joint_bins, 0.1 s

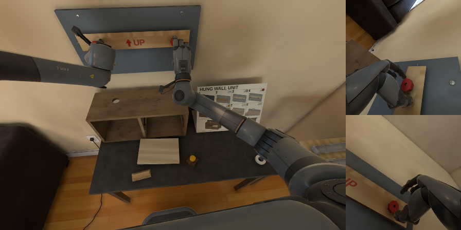R joints 36 33 -44 79 -91 -58 131, 715 -117 519, 100 -5 0, 0 -7 100, 29, tips 17 15 123, 26 77 125, 6 44 75, -13 40 66. L joints 106 53 -124 96 35 -61 -112, 775 217 511, 100 -7 -1, -4 -72 69, 29, tips 17 -15 124, 26 -78 124, 6 -44 73, -13 -41 64. Torso joints 703. Base. Head -9 52. Camera 125 -12 811, 61 -9 -78, -15 -99 0

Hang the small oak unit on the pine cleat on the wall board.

128 128 128 128 128 128 128 76 128 128 128 128 128 128 128 128 128 128 128 128 128 128 128 128 128 128 128 78 128 128 128 128 128 128 128 128 128 128 129 129 128 128 128 128 128 128
